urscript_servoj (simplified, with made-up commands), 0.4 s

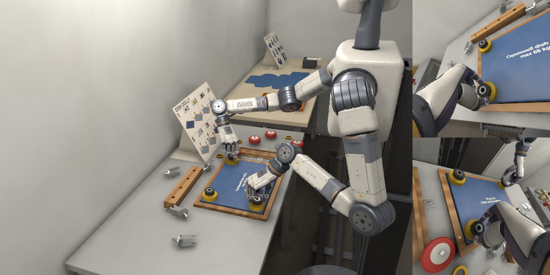R joints 47 17 -44 55 75 -100 -109, 536 -131 59, 0 0 -100, -70 72 0, 23, tips 15 20 125, 15 72 125, 6 43 74, -10 41 66, -22 39 60. L joints -20 14 -28 130 -27 -83 51, 344 156 57, 0 0 -100, -93 -36 0, 21, tips 15 -22 124, 15 -72 125, 6 -44 74, -10 -40 66, -22 -39 59. Torso joints 801. Base. Camera 88 1218 847, 35 -83 -44, -93 -37 -4
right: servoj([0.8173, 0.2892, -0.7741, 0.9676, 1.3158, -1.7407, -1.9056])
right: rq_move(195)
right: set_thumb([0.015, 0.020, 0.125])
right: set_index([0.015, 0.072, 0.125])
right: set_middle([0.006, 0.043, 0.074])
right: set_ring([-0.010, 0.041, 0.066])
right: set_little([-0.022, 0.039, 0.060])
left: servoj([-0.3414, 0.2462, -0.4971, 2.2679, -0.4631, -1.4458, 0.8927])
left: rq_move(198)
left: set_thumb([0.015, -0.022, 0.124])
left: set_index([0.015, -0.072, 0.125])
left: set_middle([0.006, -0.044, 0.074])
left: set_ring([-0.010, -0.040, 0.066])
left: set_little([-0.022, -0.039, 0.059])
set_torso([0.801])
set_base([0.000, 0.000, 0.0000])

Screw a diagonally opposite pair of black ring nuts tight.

right: servoj([0.6250, 0.3932, -0.6189, 1.2575, 1.2647, -1.4806, -1.3729])
right: rq_move(239)
right: set_thumb([0.017, 0.036, 0.121])
right: set_index([0.017, 0.060, 0.123])
right: set_middle([0.007, 0.043, 0.071])
right: set_ring([-0.010, 0.041, 0.063])
right: set_little([-0.020, 0.039, 0.057])
left: servoj([-0.2758, 0.5933, -0.5128, 2.2974, 0.0143, -1.1687, 0.5656])
left: rq_move(242)
left: set_thumb([0.016, -0.038, 0.121])
left: set_index([0.017, -0.056, 0.122])
left: set_middle([0.006, -0.044, 0.071])
left: set_ring([-0.010, -0.040, 0.063])
left: set_little([-0.021, -0.039, 0.057])
